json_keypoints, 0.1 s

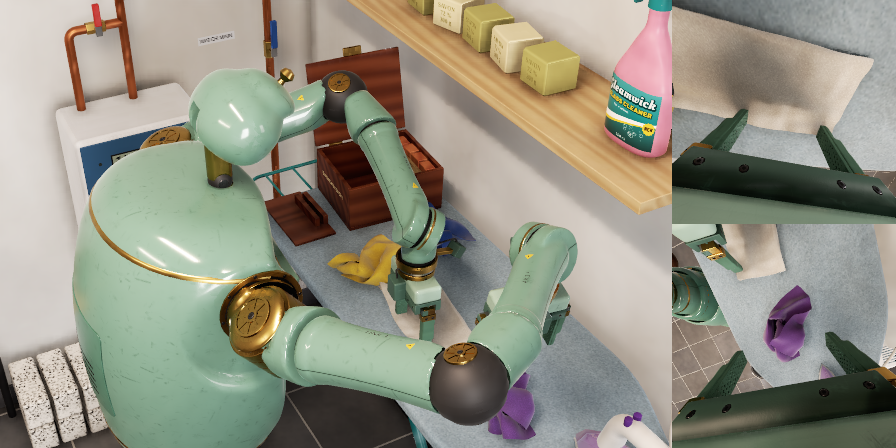R 451 -290 1019, 1 20 -98, 100 -9 -1, 110. L 399 -70 901, -1 -1 -100, -9 -100 1, 96. Base. Camera -233 -1173 2016, 33 75 -58, 91 -41 -1
{"right": {"points": [449.1, -313.5, 1136.8, 385.8, -283.5, 1019.7, 515.2, -295.7, 1018.8]}, "left": {"points": [400.0, -69.2, 1021.3, 393.4, -127.8, 901.8, 404.0, -12.3, 900.9]}, "base": [0.0, 0.0, 0.000]}

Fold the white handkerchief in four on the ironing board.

{"right": {"points": [449.0, -313.4, 1137.0, 385.7, -283.4, 1019.8, 515.1, -295.5, 1018.9]}, "left": {"points": [406.1, -64.9, 1031.9, 399.4, -120.6, 912.4, 409.9, -10.8, 911.5]}, "base": [0.0, 0.1, 0.000]}
